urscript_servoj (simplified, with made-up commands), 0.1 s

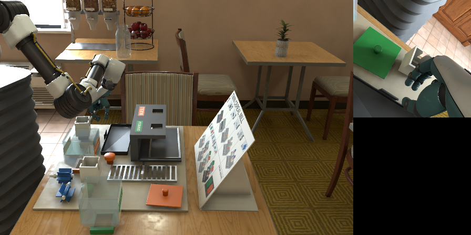R joints -4 37 113 65 -105 -90, 297 -324 875, 7 -17 -98, -34 92 -18, 20, tips 15 30 124, 24 64 125, 6 64 125, -10 40 66, -21 39 60. Torso joints 438. Base. Camera -914 -1049 1516, 86 28 -42, 31 -95 2
servoj([-0.0780, 0.6493, 1.9704, 1.1419, -1.8323, -1.5662])
rq_move(203)
set_thumb([0.015, 0.030, 0.124])
set_index([0.024, 0.064, 0.125])
set_middle([0.006, 0.064, 0.125])
set_ring([-0.010, 0.040, 0.066])
set_little([-0.021, 0.039, 0.060])
set_torso([0.438])
set_base([0.000, 0.000, 0.0000])

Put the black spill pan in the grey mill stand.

servoj([-0.1073, 0.6567, 1.9814, 1.1197, -1.8239, -1.5838])
rq_move(202)
set_thumb([0.015, 0.029, 0.124])
set_index([0.024, 0.065, 0.125])
set_ring([-0.010, 0.040, 0.065])
set_little([-0.021, 0.039, 0.059])
